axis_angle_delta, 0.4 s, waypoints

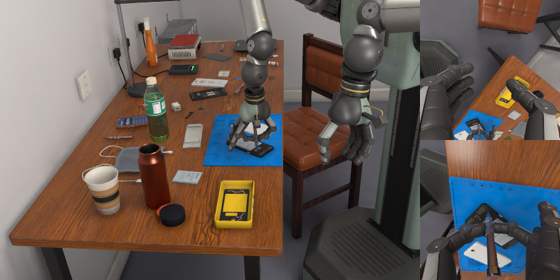R 466 -101 62, -4 -9 -100, 93 -36 0, 5, tips 0 -13 129, 23 81 144, 0 10 131, -23 81 144. L 472 292 216, 18 0 -98, 98 -2 18, 52, tips 0 36 145, 23 -34 146, 0 -34 146, -23 -34 146. Base. Camera 1056 971 770, -33 -80 -49, -90 42 -8

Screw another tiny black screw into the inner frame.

right position: 0.0 0.1 0.0; gripper: 0.0; thumb: 0.0 2.2 -1.7; index: 0.0 0.1 0.0; middle: 0.0 -3.3 -3.1; ring: 0.0 0.1 0.0
left position: 0.0 0.0 0.0; gripper: 5.2; thumb: 0.0 0.0 0.0; index: 0.0 0.0 0.0; middle: 0.0 0.0 0.0; ring: 0.0 0.0 0.0
base: 0.0 0.0 0.0
